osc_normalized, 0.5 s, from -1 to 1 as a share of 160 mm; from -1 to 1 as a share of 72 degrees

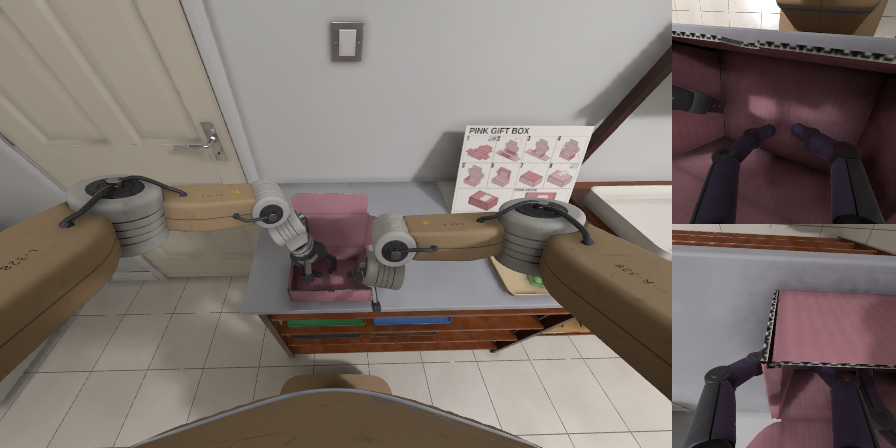R 410 -83 23, 44 1 -90, -3 100 0, 22, tips 0 -18 145, 0 20 146. L 419 37 22, 6 -30 -95, -19 93 -31, 17, tips 0 16 145, 0 -17 147. Base. Head 0 49. Camera 96 1 606, 66 0 -75, 0 -100 0

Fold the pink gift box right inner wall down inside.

[0.000, -0.003, 0.000, 0.000, 0.000, 0.000, 1.00, 0.000, 0.052, -0.021, 0.000, -0.075, -0.038, 0.000, 0.000, 0.000, 0.000, 0.000, 0.000, 0.47, 0.000, 0.000, 0.000, 0.000, 0.000, 0.000, 0.000, 0.000, 0.000, 0.000, 0.000]
